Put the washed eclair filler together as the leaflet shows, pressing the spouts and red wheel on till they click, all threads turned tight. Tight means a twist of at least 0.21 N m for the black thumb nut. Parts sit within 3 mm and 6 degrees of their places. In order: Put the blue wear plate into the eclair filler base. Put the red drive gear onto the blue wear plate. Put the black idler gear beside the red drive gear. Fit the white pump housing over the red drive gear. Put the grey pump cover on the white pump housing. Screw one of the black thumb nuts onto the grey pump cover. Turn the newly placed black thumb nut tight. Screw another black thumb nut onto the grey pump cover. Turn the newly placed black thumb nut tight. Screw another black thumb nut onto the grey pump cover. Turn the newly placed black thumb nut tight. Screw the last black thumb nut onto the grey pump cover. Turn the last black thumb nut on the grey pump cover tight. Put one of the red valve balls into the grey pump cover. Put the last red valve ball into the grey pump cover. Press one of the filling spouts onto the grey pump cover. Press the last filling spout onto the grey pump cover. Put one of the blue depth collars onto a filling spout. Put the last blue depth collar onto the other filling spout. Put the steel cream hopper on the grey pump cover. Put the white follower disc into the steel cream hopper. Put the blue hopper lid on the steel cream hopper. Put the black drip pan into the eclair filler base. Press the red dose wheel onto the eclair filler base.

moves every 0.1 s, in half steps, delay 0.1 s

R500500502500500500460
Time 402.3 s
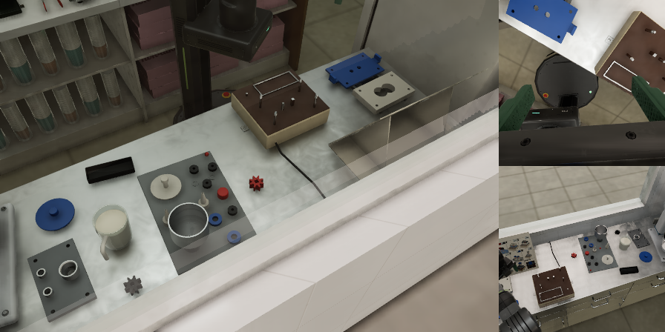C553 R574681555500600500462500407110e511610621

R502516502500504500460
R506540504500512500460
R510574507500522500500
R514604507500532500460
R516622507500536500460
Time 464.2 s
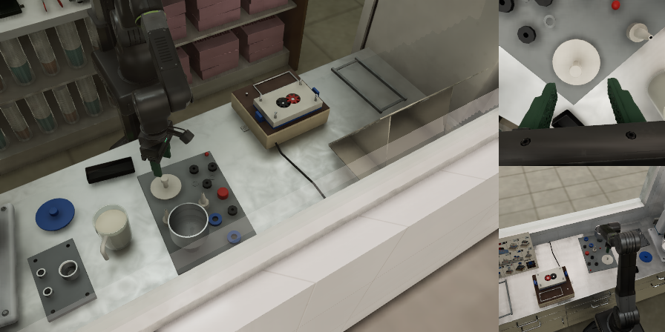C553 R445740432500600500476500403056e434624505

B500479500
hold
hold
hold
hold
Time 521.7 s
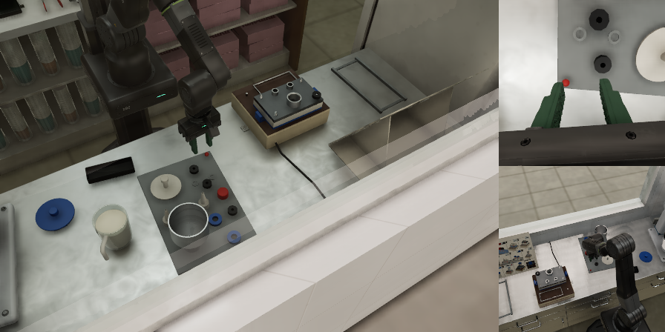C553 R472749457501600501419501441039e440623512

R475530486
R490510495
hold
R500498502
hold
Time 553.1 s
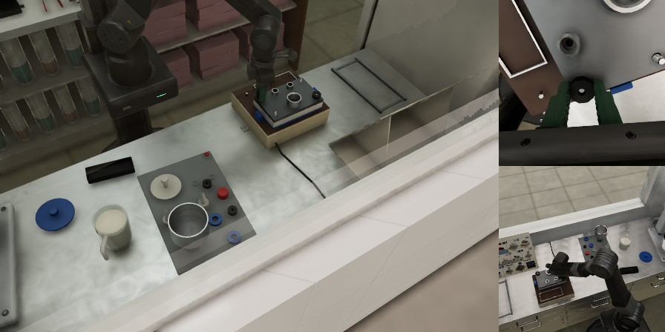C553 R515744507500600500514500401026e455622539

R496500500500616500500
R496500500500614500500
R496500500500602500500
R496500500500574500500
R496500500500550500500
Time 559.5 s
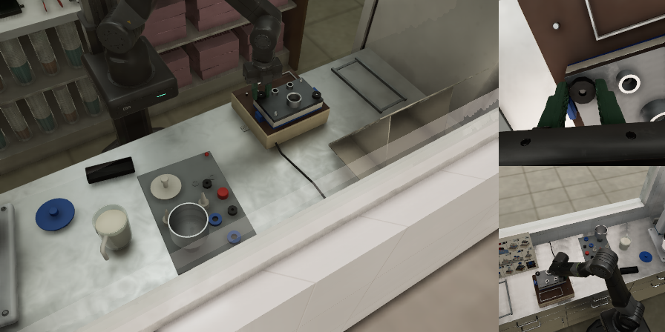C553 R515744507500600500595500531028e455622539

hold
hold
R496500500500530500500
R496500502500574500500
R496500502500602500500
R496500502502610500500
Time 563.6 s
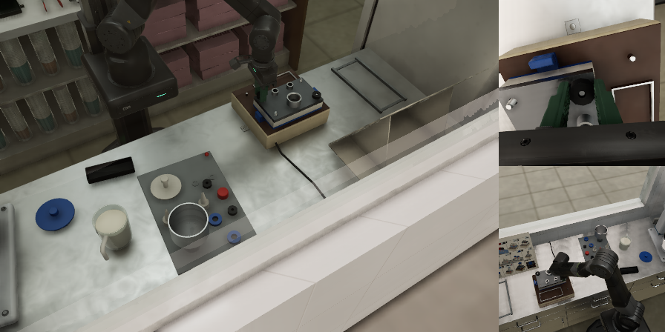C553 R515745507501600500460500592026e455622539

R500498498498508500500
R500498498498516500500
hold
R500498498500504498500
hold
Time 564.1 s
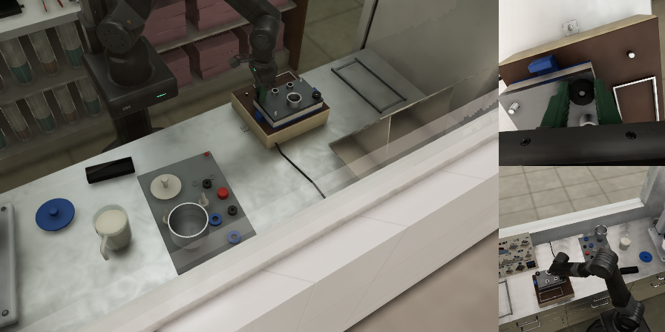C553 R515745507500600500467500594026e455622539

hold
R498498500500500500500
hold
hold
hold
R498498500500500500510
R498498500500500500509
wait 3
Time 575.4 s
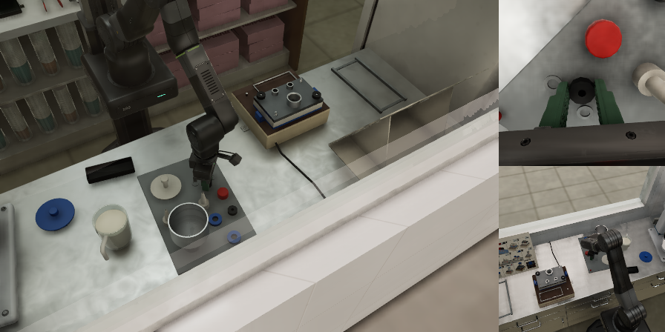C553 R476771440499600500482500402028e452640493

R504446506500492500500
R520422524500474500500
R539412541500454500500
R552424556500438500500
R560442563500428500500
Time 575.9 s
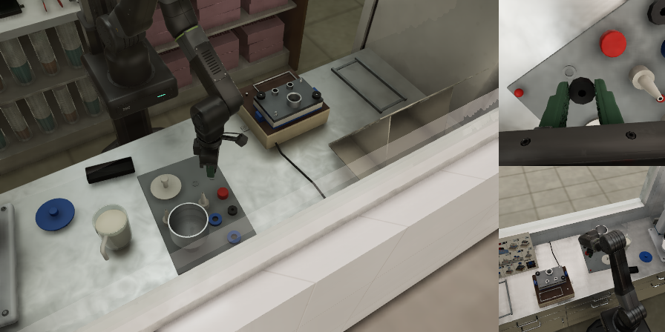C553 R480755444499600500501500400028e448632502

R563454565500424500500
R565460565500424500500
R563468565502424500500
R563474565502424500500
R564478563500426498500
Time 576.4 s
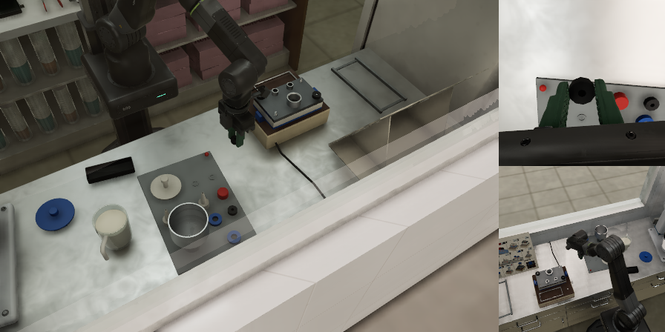C553 R498743461499600499566500425028e451626516

R563480565500426498500
R563482565500424500500
R561486565502424500500
R562490563502426498500
R556496558500432498500
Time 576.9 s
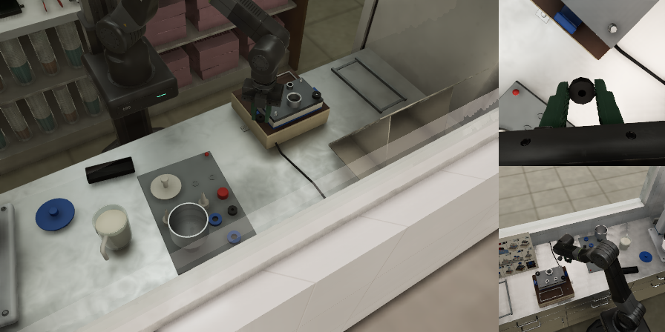C553 R514738477499600499598501479028e456626526

R545504547500446500500
R530510532500462500500
R513506515500480498500
hold
hold
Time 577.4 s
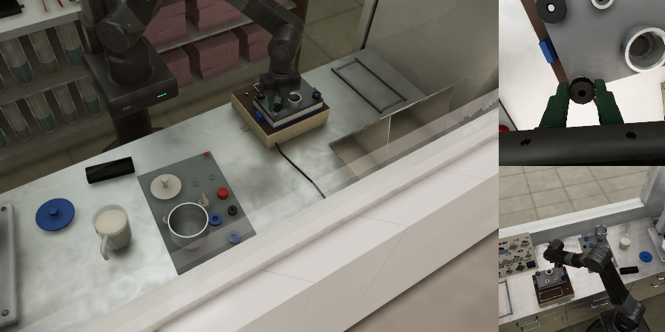C553 R527739489500600499595501530028e462628530

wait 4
R496498500
hold
hold
hold
R496500502
R494504502
R496508500
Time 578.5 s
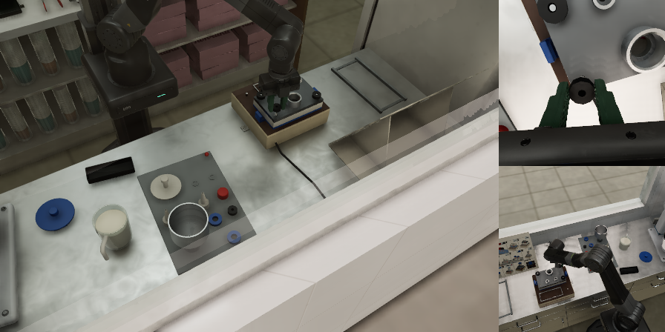C553 R526739489500600499595500530028e461628530

R496510500
R498510500
R498508502
R496508502
R496506500
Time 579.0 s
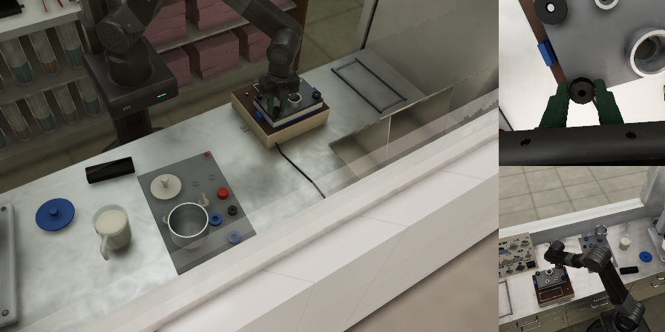C553 R526742489500600499595500530028e463629530

R496504500
R496504500
R496498500
hold
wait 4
R496498500500548500500
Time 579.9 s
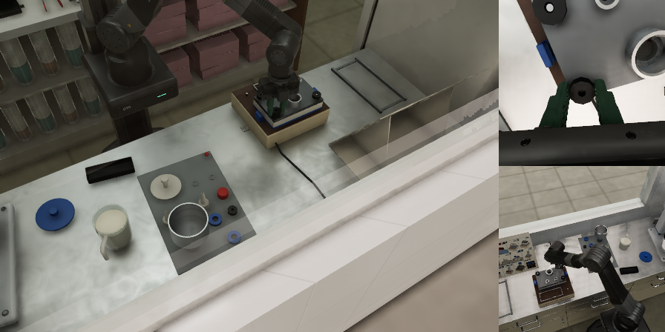C553 R526743489500600499595500530028e463629530

R496498500500596500500
R498498500500612502500
R498498500500614500500
R498498500500614500500
R498498500500614500500
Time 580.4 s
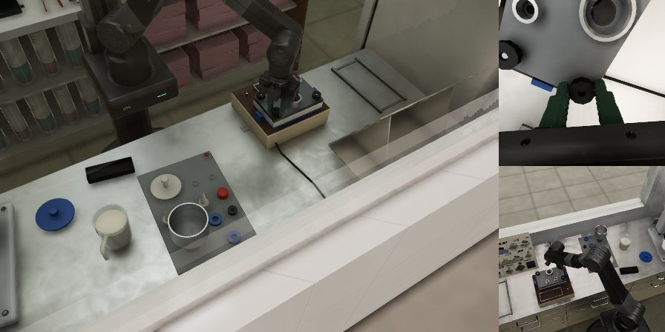C553 R526743489500600500584500446028e463630530

R498498500500614500500
R498498500500612500500
R498498500500612500500
R498498500500614500500
R498498500500614500500
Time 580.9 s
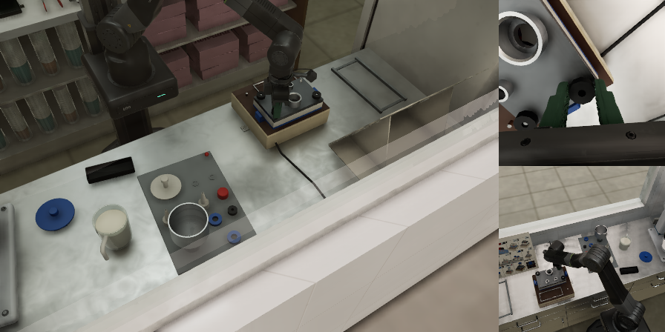C553 R526743489499600500493500400028e463630529

R498498498500612500500
R496498498500612500500
R496498498500614500500
R496498498500614500500
R496498498500614500500
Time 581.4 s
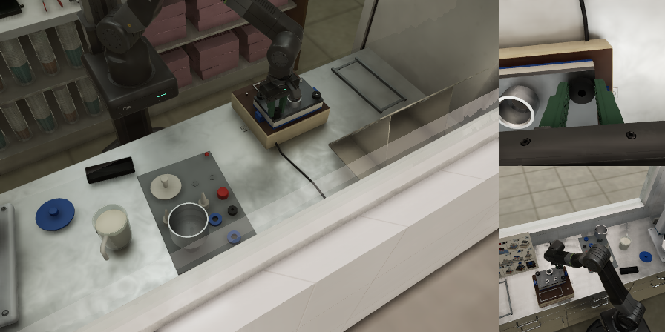C553 R526743489500600501414500449028e463630529

R496498500500612500500
R496498500500612500500
R496498500500614500500
R496498500500614500500
R496498500500612500500
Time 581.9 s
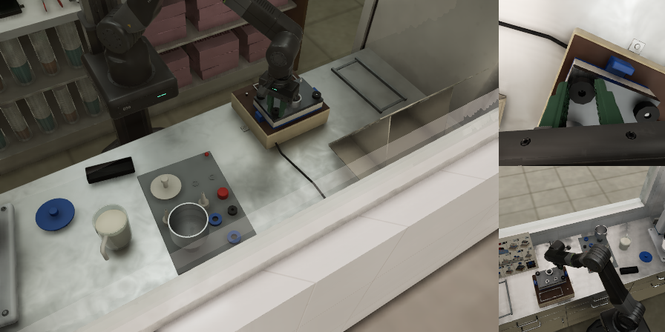C553 R526743489501600501420500559028e463630529

R496498500500612500500
R496498500500614500500
R496498500500606500500
R496498500500566500500
hold
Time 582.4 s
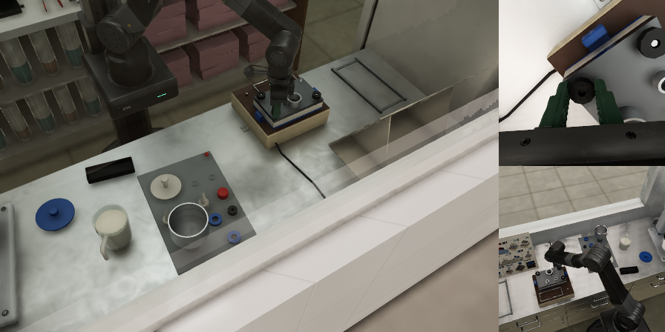C553 R526743489501600500506500600028e463629529

R496498500500504500500
hold
hold
R496498500500498500510
R496498500500498500507
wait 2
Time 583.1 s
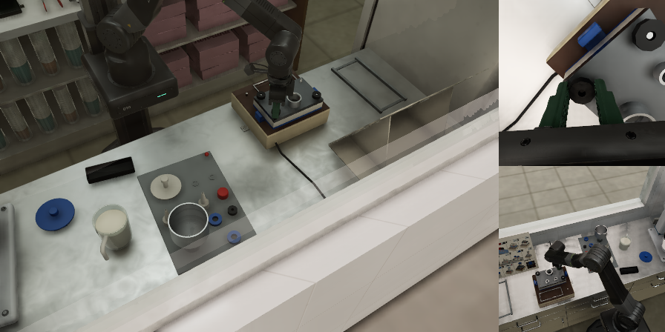C553 R526743489501600500511500599028e463629529

hold
hold
R498498502500492500500
R498498500500452500500
R498498500500408500500
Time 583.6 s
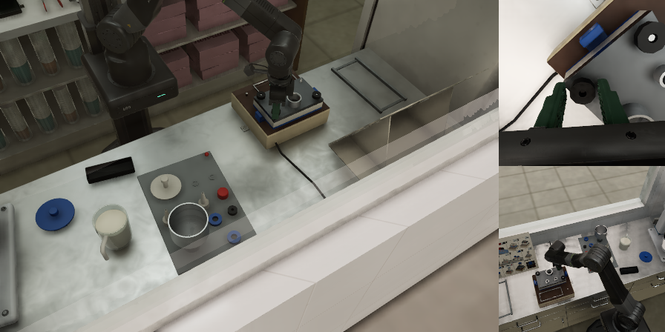C553 R526743489501600500508500600035e463629529

R496498500500388500500
R496498500500386500500
R498498500500386500500
R498500502500384500500
R498500502500384500500
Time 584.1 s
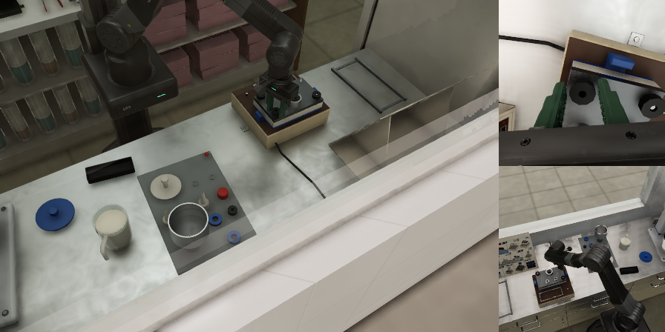C553 R526743489500600500416500554035e463630529

R498498500500384500500
R498498500500384500500
R498498502500386500500
R498498502500386500500
R498498502500384500500
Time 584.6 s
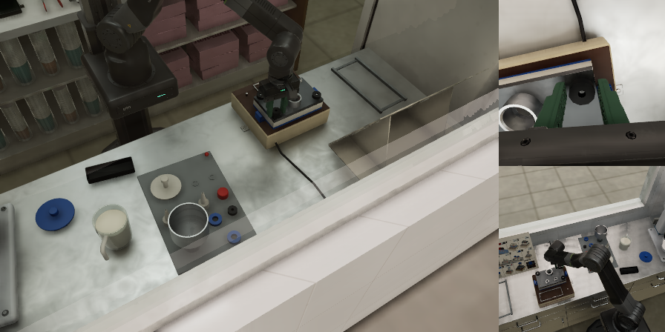C553 R526744489500600500413500450035e464630529

R496498502500384500500
R496498502500386500500
R498498500500386500500
R498498500500384500500
R496498500500384500500
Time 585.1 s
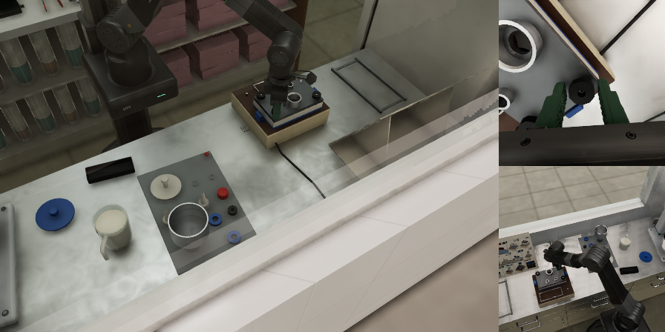C553 R526744489499600500504500400035e464630529

R496498502500386500500
R496498502500386500500
R496498502502384500500
R496498500502384500500
R498498500500386498500
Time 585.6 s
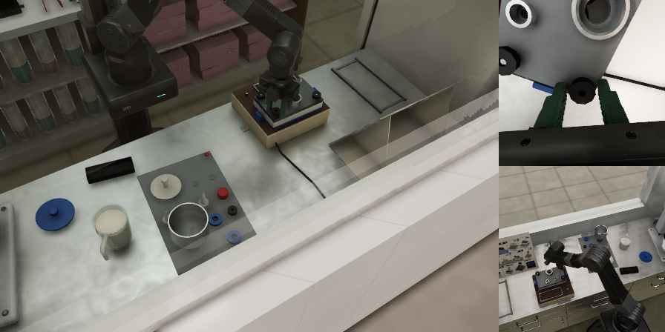C553 R526744489499600500591501458035e464630529

R498498500500386498500
R496498500500384500500
R496498500500384500500
R498498502500394498500
R498498502500434498500
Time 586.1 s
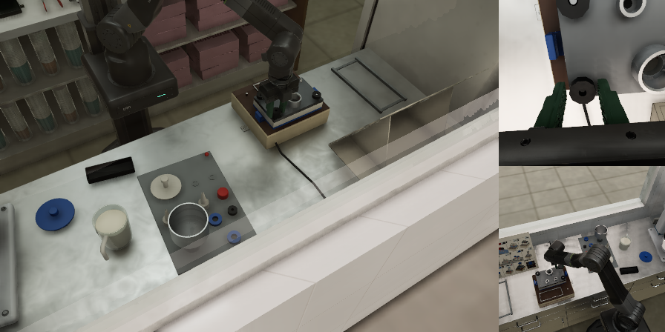C553 R526744489500600500580500560035e464630529

R498498500500476500500
hold
hold
R496498502500500500465
hold
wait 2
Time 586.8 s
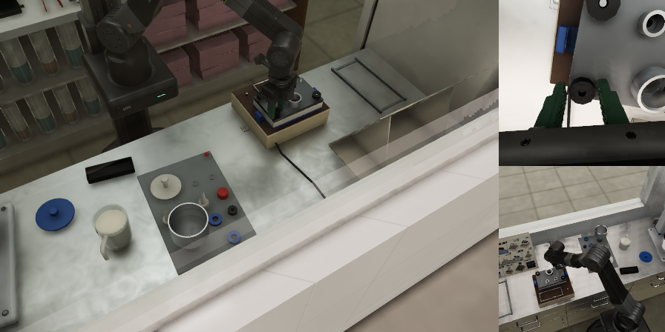C553 R526744489500600500567500575035e464630529

hold
hold
R496498500500508500500
R496498500500548500500
R496498500500592500500
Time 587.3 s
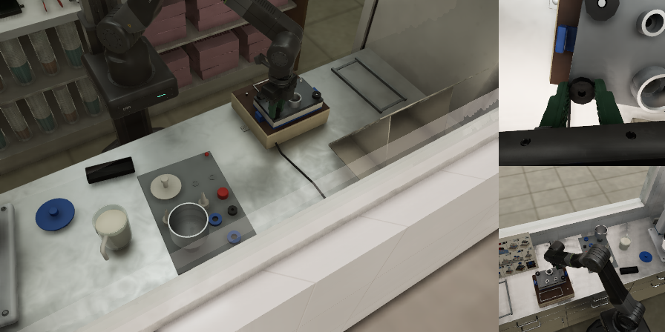C553 R526744489500600500568500573027e464630529

R496498500500612500500
R496498500500616500500
R496498500500616500500
R496498500500616500500
R496498500500614500500
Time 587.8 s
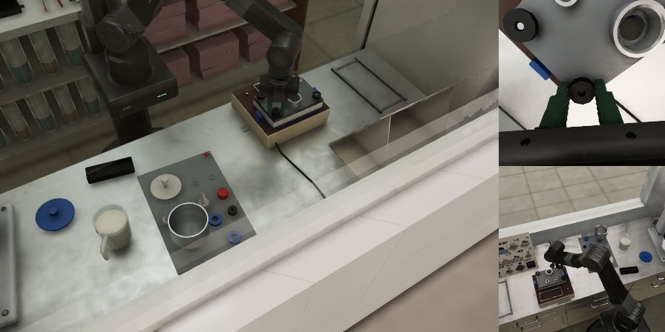C553 R526744489500600501600500494027e463630529

R496498500500614500500
R496498500500616500500
R496498500500616500500
R496498500500616500500
R496498500500616500500
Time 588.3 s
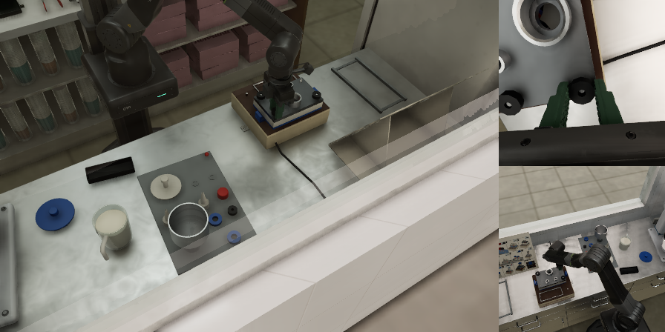C553 R526744489500600501531500405027e463630529

R496498500500614500500
R496498500500614500500
R496498500500616500500
R496498500500616500500
R496498500500616500500
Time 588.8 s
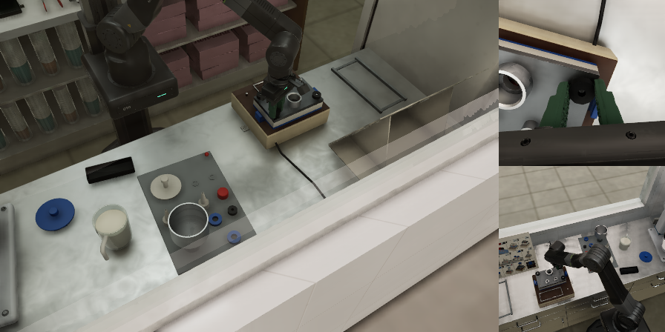C553 R526744489501600500430501429027e463630529

R496498500500614500500
R496498500502614500500
R496498500502616500500
R496498500500616500500
R496498500500616502500
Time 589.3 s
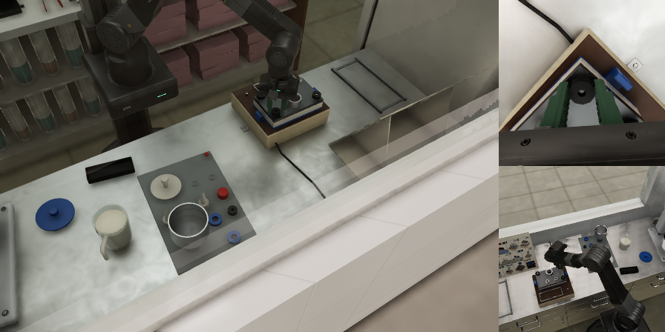C553 R526744489501600500404501529027e463630529

R496498500500616502500
R496498500500614500500
R496498500500614500500
R496498500500608500500
R496498500500568500500
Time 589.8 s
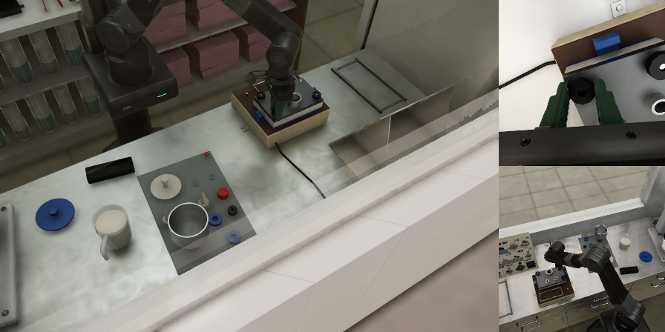C553 R526744489500600500481500598027e463630529

hold
R496498500500504500500
hold
hold
R496498500500498500510
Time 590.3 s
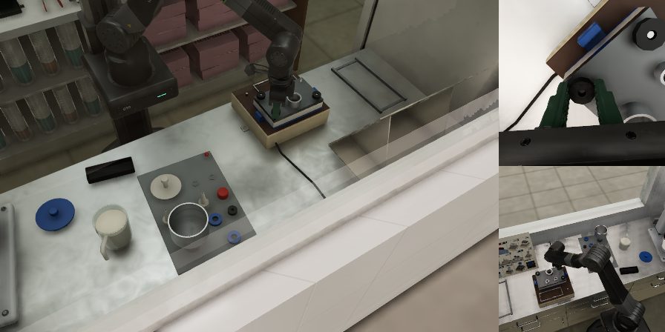C553 R526744489500600500511500599027e463630529

R496498500500498500508
hold
hold
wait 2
R500498502500492500500
R498500502500452500500
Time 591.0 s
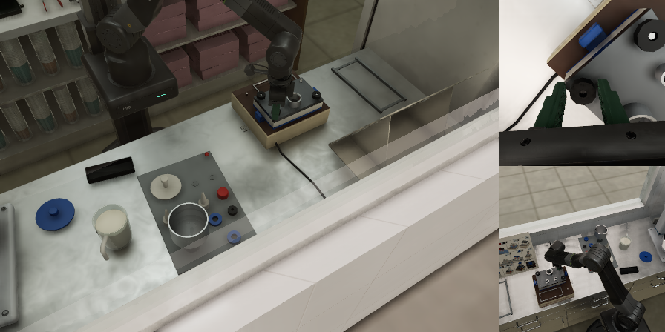C553 R526744489500600500510500599035e463630529

R496498502500408500500
R496498500500388500500
R498498500500386500500
R498498502500386500500
R498498502500384500500
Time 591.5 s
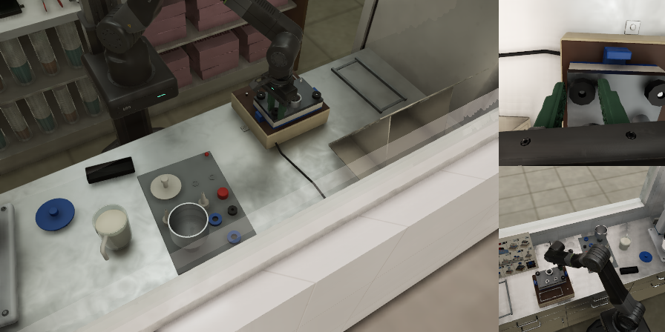C553 R526744489500600500429500571035e464630529

R496498500500384500500
R496498500500384498500
R496498500500384498500
R496498502500386500500
R498498502500386500500
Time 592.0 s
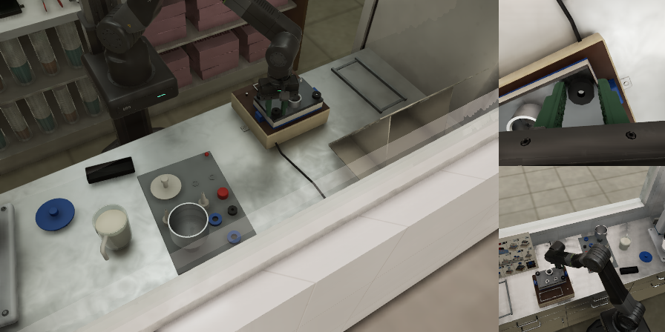C553 R526744489501600500405501470035e463630529

R498498500500384500500
R496498500500384500500
R496498500500386500500
R498498500500386500500
R498498500500384500500
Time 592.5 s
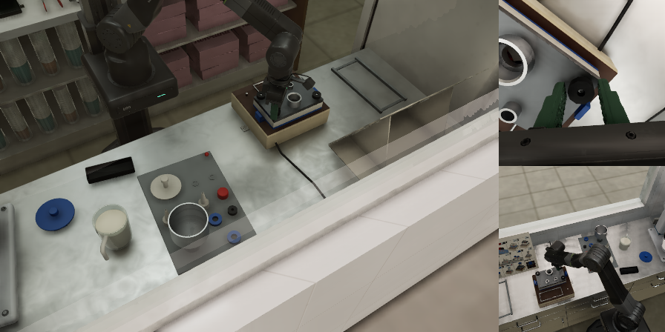C553 R526744489500600501482501402035e463630529

R498498502500384500500
R496498502500386498500
R496498500500386498500
R496498500498384498500
R498498500498384500500
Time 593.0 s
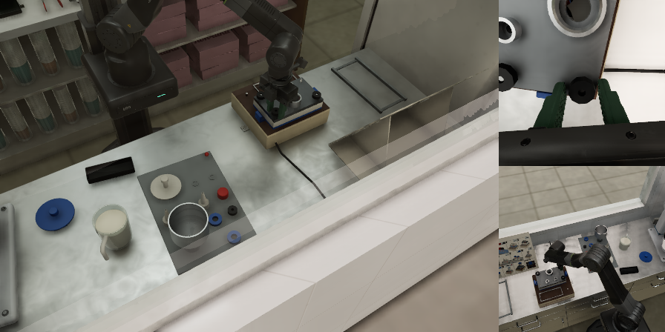C553 R526744489500600501572501430035e464630529

R498498502500386500500
R498498502500386500500
R496498500500384498500
R496498500500384498500
R498498500500394500500
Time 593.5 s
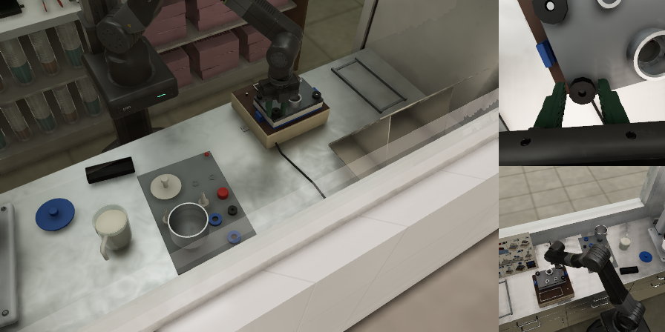C553 R526744489500600500595500531035e464630529

R498498502500434500500
R498498502500476500500
hold
hold
R496498500500500498465
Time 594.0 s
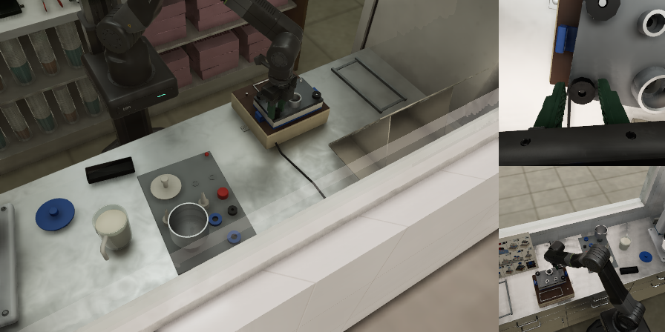C553 R526744489500600500567500574035e464630529

hold
hold
hold
hold
hold
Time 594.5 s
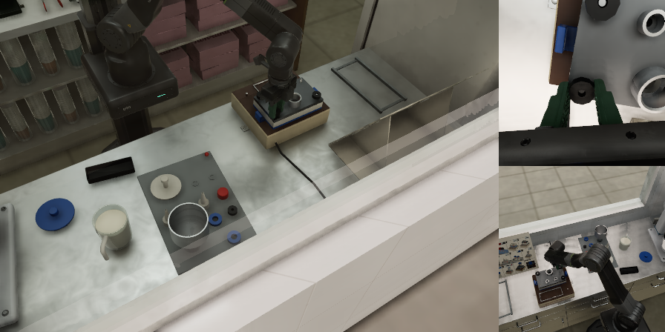C553 R526744489500600500567499574026e463630529

R496498500500508500500
R496498500500548502500
R496498500500592502500
R496498502500612500500
R496498502500616500500
